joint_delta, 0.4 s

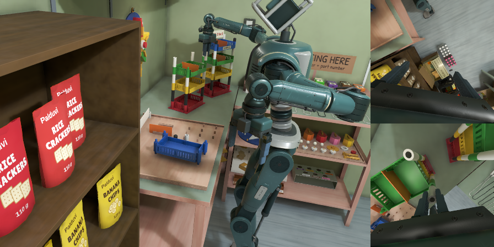R joints 115 75 -105 77 -86 102 35, 437 -535 1153, 0 0 -100, -56 -83 0, 18. L joints 89 136 -78 119 -84 99 -143, 121 558 1113, 1 0 -100, -79 61 -1, 110. Torso joints 487. Base. Camera 143 1417 1580, 18 -89 -42, -97 -23 7

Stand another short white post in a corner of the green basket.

R489505498507499486503489 B500500500
